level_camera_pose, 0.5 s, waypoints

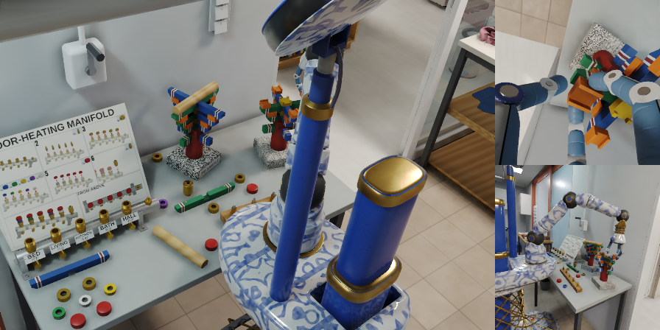R 282 979 1545, 0 100 -3, -93 -1 -36, 28, tips 0 -20 145, 21 10 146, -20 10 146. Base. Camera 1964, 6 64 76, 100 -9 0
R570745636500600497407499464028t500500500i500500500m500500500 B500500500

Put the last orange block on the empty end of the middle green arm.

R571746637500600497407499464014i496499499m504499499
